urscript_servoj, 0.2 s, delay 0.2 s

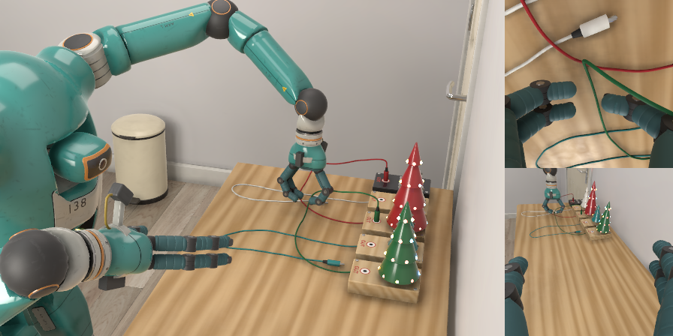R joints 37 63 22 89 -62 90 -145, 479 -351 324, 37 86 -34, 93 -33 17, 126, tips 0 -75 146, 12 74 147, -12 74 147. L joints 105 66 -115 83 -63 56 7, 528 308 34, 0 -9 -100, 94 -34 3, 23, tips 0 21 130, 12 -19 131, -12 -20 131. Torso joints 470. Base. Camera 787 -1111 846, -23 86 -45, 96 27 1
servoj([0.6383, 1.0970, 0.3803, 1.5471, -1.0825, 1.5627, -2.5257]) # right
rq_move(0) # right
set_thumb([0.000, -0.075, 0.146]) # right
set_index([0.012, 0.074, 0.147]) # right
set_middle([-0.012, 0.074, 0.147]) # right
servoj([1.8326, 1.1455, -2.0112, 1.4573, -1.1063, 0.9839, 0.1205]) # left
rq_move(208) # left
set_thumb([0.000, 0.021, 0.130]) # left
set_index([0.012, -0.019, 0.131]) # left
set_middle([-0.012, -0.020, 0.131]) # left
set_torso([0.470])
set_base([0.000, 0.000, 0.0000])

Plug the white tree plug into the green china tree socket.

servoj([0.6384, 1.0953, 0.3769, 1.5457, -1.0846, 1.5624, -2.5268]) # right
servoj([1.9757, 1.2199, -2.1530, 1.7499, -1.5870, 0.8147, 0.7593]) # left
rq_move(210) # left
set_thumb([0.000, 0.020, 0.130]) # left
